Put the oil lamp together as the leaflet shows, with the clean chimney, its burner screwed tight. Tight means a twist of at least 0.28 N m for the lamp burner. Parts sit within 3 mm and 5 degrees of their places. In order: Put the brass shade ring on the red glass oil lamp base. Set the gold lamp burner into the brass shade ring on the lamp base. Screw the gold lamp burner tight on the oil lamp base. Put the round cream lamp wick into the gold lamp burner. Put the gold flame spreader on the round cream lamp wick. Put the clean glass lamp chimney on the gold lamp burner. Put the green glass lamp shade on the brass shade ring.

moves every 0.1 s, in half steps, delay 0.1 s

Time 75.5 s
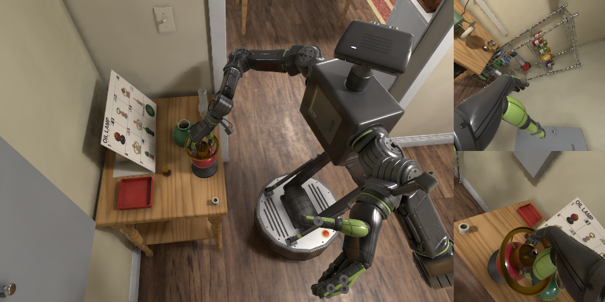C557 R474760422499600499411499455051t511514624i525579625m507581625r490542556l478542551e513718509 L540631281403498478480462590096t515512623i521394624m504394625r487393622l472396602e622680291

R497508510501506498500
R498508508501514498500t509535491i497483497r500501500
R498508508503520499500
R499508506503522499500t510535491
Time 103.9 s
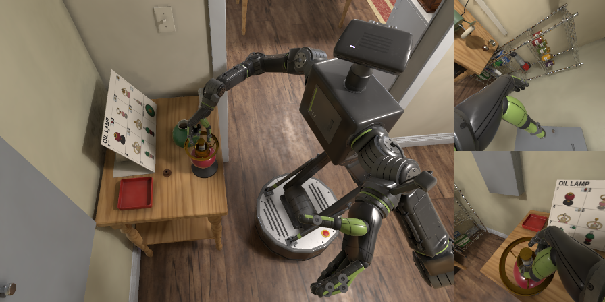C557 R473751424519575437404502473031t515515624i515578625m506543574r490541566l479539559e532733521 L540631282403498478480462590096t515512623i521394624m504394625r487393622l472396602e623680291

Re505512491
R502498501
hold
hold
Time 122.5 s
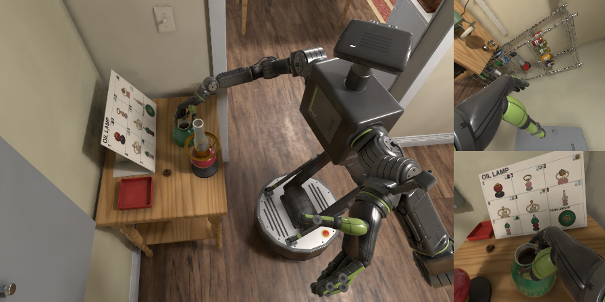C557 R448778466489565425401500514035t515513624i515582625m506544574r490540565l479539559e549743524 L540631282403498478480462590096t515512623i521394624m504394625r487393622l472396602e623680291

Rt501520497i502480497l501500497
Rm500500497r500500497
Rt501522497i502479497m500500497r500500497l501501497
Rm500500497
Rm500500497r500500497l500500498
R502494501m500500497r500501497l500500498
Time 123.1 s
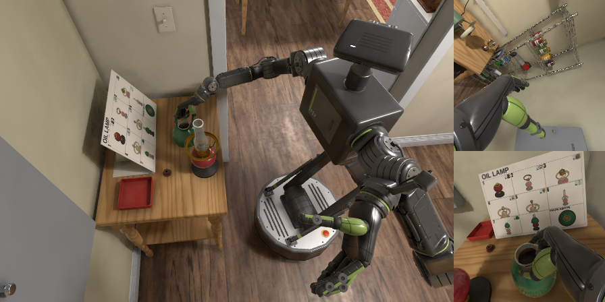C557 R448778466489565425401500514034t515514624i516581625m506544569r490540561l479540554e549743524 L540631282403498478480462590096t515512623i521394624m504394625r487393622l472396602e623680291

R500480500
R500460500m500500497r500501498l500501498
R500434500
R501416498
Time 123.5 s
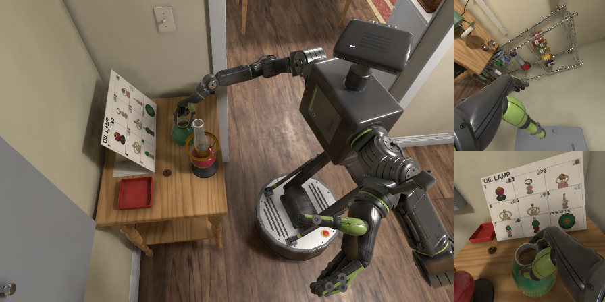C557 R448772466489565425401500514034t514514624i515581625m506544565r490541558l478540552e549741525 L539631282403498478480462590096t515512623i521394624m504394625r487393622l472396602e623680291

R501400494500498500500t503521496m500501498r500501499l500501499
R504394488500494500500
R506390485499494502500
R508390481499492502500r500501499
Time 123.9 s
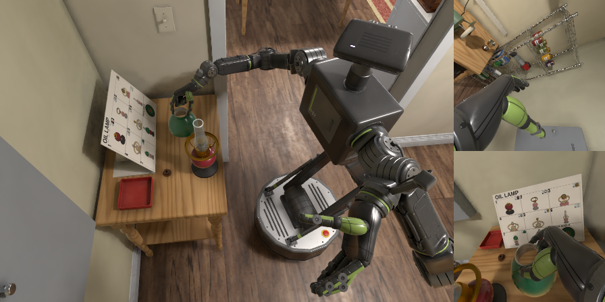C557 R448751464491565425401500512034t515514624i515581625m506545563r490542557l478541551e546734529 L540631282403498478480462590096t515512623i521394624m504394625r487393622l472396602e623680291

R508392480498490499500
R511394479498490499500
R515396476500490500500
R517396473500488500500
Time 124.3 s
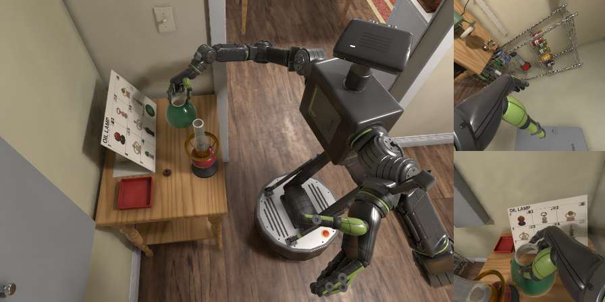C557 R451726459497565424400501504034t515514624i515581625m506545563r490542556l478541551e537724531 L539631282403498478480462590096t515512623i521394624m504394625r487393622l472396602e623680291

R519396469500488500500
R519398467498488499500
R523400465497486501500
R526404459499486502500
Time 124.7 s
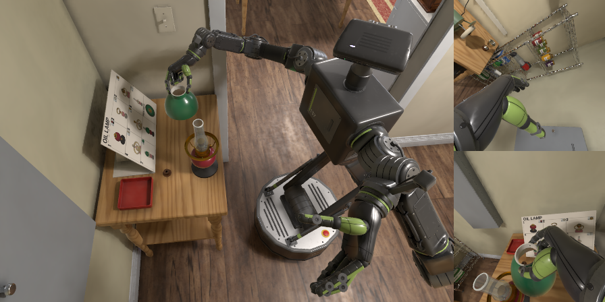C557 R454706452503565424400501496034t515514624i515581625m506545563r490542556l478541551e530718529 L540631282403498478480462590096t515512623i521394624m504394625r487393622l472396602e623679291

R529408454500488500500
R531412449498488499500
R542424438497488501500
R548444430499488502500
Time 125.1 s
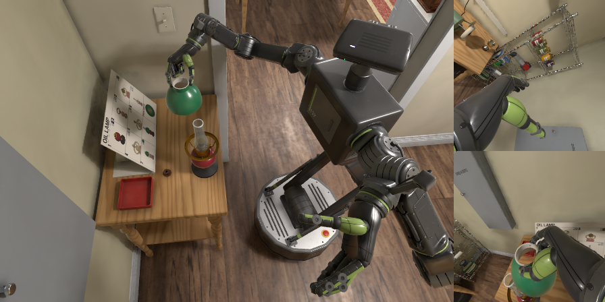C557 R462686439512564424401501485034t515514624i515581625m506545563r490542556l478541551e517710519 L539631282403498478480462590096t515512623i521394624m504394625r487393622l472396602e623679291

R548492430500488500500
R543538439500490500500
R532574456500490500500
R520590474498490499500t503521497i501479497r499501500
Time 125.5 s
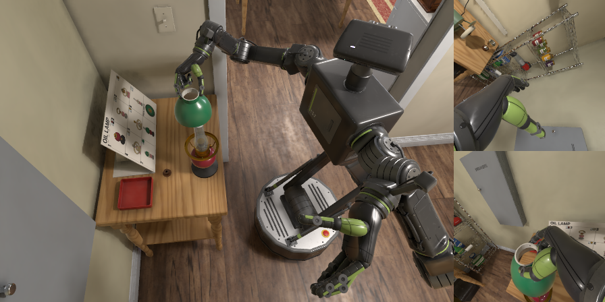C557 R471692426517565426403501477034t515514624i516581625m506545563r490542556l478541551e515715515 L540631281403498478480462590096t515512623i521394624m504394625r487393622l472396602e623680291

R512590486498492499500
R507580495
R504558500499498502500
R504540502
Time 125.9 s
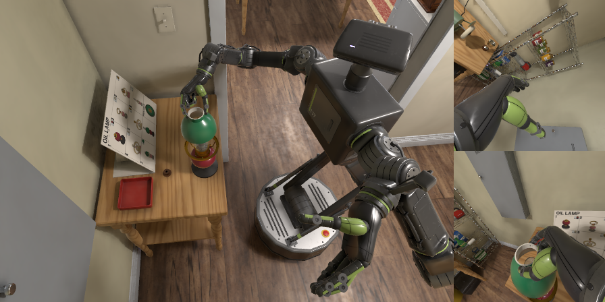C557 R473709424521564426403501474034t516514625i514581625m506545563r489543556l478541551e521722517 L540631282403498478480462590096t515512623i521394624m504394625r487393622l472396602e623680291

R502518501
R502504501
hold
hold
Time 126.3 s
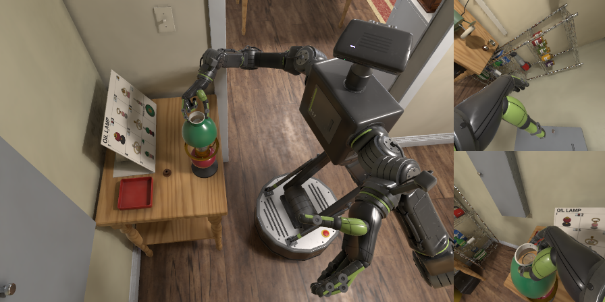C557 R473713423521564426404500473034t516514625i514581625m506545563r489543556l478541551e523725519 L540631282403498478480462590096t515512623i521394624m504394625r487393622l472396602e623680291

R503504504501500503500
R504512505502500505500
R505526503
R504538502
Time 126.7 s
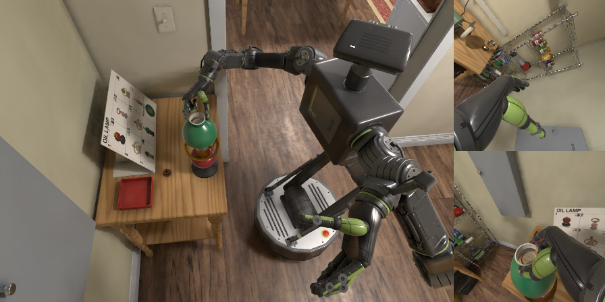C557 R473715424519565427404498473034t516514625i514581625m506545563r489543556l478541551e524725519 L540631282403498478480462590096t515512623i521394624m504394625r487393622l472396602e623680291

R501550503t501521496
R501556503
R501554503
R504548502
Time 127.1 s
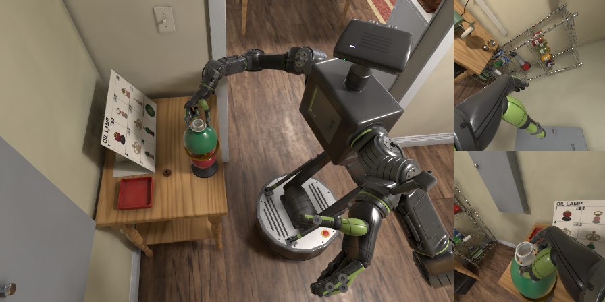C557 R473727424519565427404498473034t516514624i514581625m506545563r489543556l478541551e529729521 L540631282403498478480462590096t515512623i521394624m504394625r487393622l472396602e623680291

R504534502
R501522503
R501516503
R502514501
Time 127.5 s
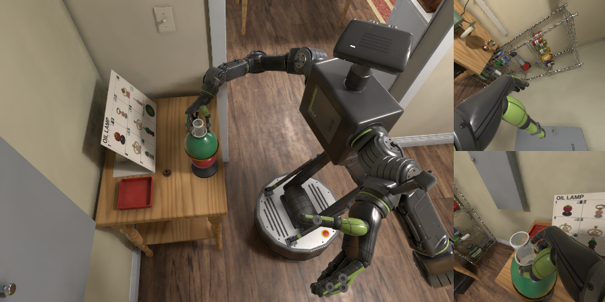C557 R473734424519565426404498474034t515514624i514581625m506545563r489543556l478541551e532732522 L540631282403498478480462590096t515512623i521394624m504394625r487393622l472396602e623680291

Rt500521496
hold
R502500501502498501500
hold
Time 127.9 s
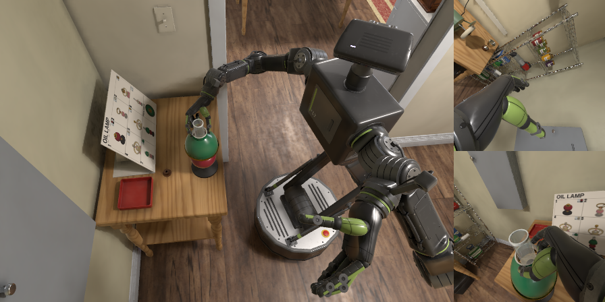C557 R473735424519565427404498473034t516514624i514581625m506545563r489543556l478541551e533733522 L540631282403498478480462590096t515512623i521394624m504394625r487393622l472396602e623680291

R503500504500500500500
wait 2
R502502501t499515498i502484499
Rt500505500i501494500
Rt500499500i500501500
Rt500497500i500503500
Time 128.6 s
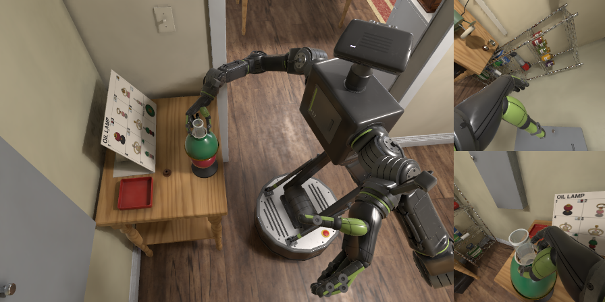C557 R473736424519565427404498473034t516514624i515582625m506545563r489543556l478541551e533733522 L540631282403498478480462590096t515512623i521394624m504394625r487393622l472396602e623680291

Rt499495500i499505500
Rt499485500i500514500m500499505r500498503l500500503
Rt499488500i500510500m500498507r500499503l500499503
Ri501505500m500499508r500498506l501498506
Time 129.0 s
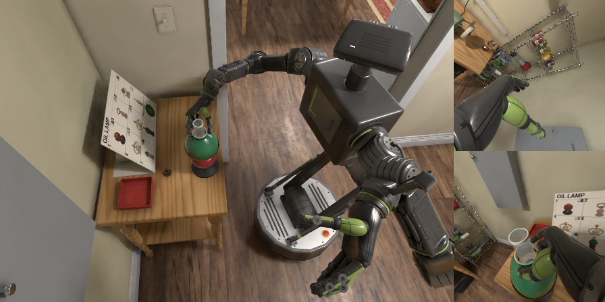C557 R473736424519565427404498473050t516503625i514593626m506544566r490542558l478541553e533733522 L540631282403498478480462590096t515512623i521394624m504394625r487393622l472396602e623680291

Rt500499500m500500506l501499503
Ri500499500m500501504r500500502l500500503
Ri500499500m500500503r500500502l500500502
Rm500500503
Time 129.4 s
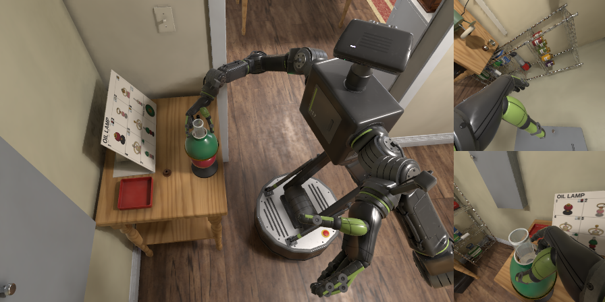C557 R474736424519565427404498473054t515500625i515594626m506543572r490541562l478540557e533733522 L540631282403498478480462590096t515512623i521394624m504394625r487393622l472396602e623680291

Rr500500502
Rr500500502l501500501
R500496504m500501501
R498486517
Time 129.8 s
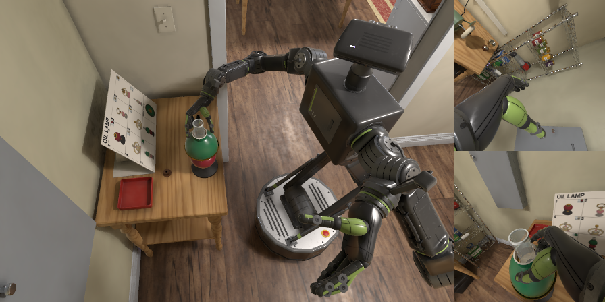C557 R473736424519565427404498473054t516500625i515594626m506543575r490541564l478540559e533733522 L540631282403498478480462590096t515512623i521394624m504394625r487393622l472396602e623680291

R492472532r500499501l500499501
R488464548m500500499
R486458561
R481458574
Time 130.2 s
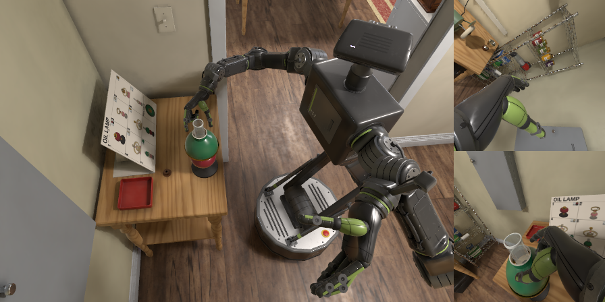C557 R472731430519565427404498473054t516500625i515594626m506544575r490540566l478539560e534729525 L540631282403498478480462590096t515512623i521394624m504394625r487393622l472396602e623680291

R479458584
R479460586
R480464580
R484470564
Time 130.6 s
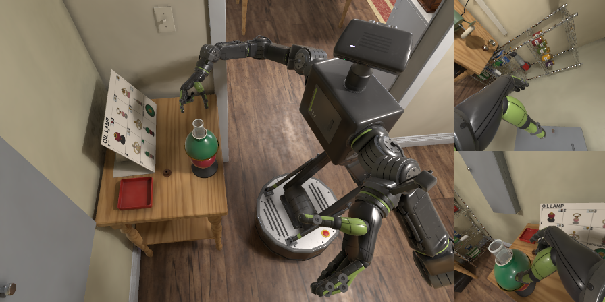C557 R467723447519565427404498473054t516500625i515594626m506544574r490540566l478539560e537720533 L540631282403498478480462590096t515512623i521394624m504394625r487393622l472396602e623680291

R491478543
R495488522
R499496506
hold
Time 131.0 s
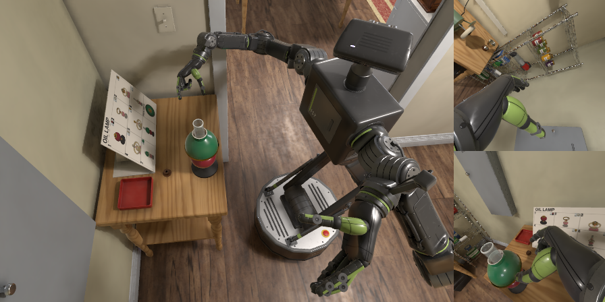C557 R464718458519565427404498473054t516500625i515594626m506544574r490540566l478539560e539717536 L540631282403498478480462590096t515512623i521394624m504394625r487393622l472396602e623680291

hold
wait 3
R503500499
hold
hold
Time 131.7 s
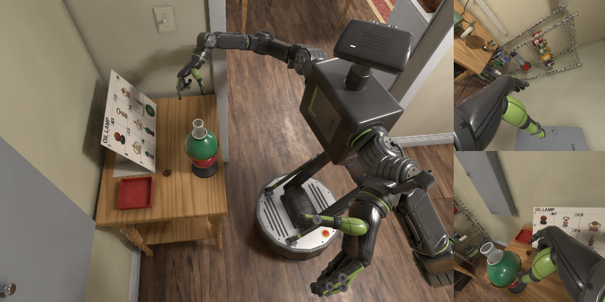C557 R464719457519566427404498473054t516500625i515594626m506544574r490540566l478539560e539717536 L540631282403498478480462590096t515512623i521394624m504394625r487393622l472396602e623680291

hold
hold
hold
hold
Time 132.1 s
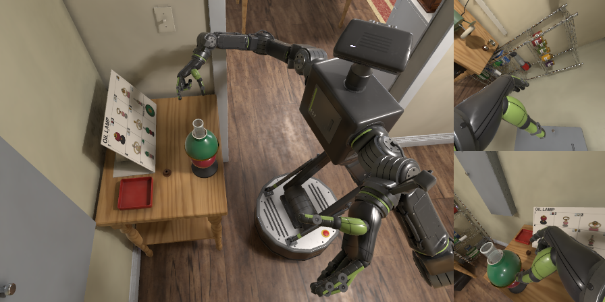C557 R464719457519566427404498473054t516500625i515594626m506544574r490540566l478539560e539717536 L540631282403498478480462590096t515512623i521394624m504394625r487393622l472396602e623680291

hold
hold
hold
hold
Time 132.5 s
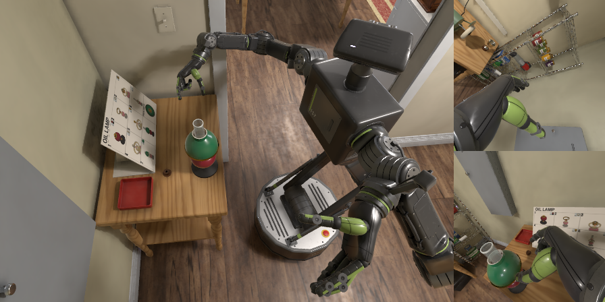C557 R464719457519566427404498473054t516500625i515594626m506544574r490540566l478539560e539717536 L540631282403498478480462590096t515512623i521394624m504394625r487393622l472396602e623680291

done
